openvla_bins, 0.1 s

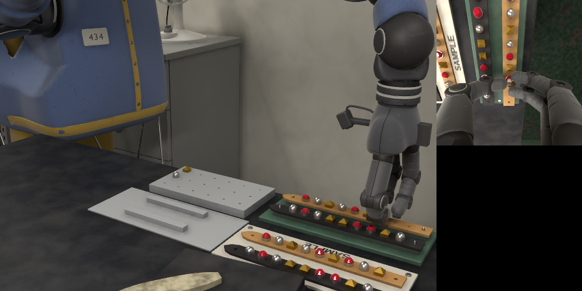R 255 106 821, 0 95 33, 59 -27 76, 3, tips 0 -15 159, 15 12 161, -15 9 159. Base. Camera 396, 0 -95 -32

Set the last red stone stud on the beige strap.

128 128 128 128 128 128 0 128 127 129 128 129 129 128 128 128 128 128 128
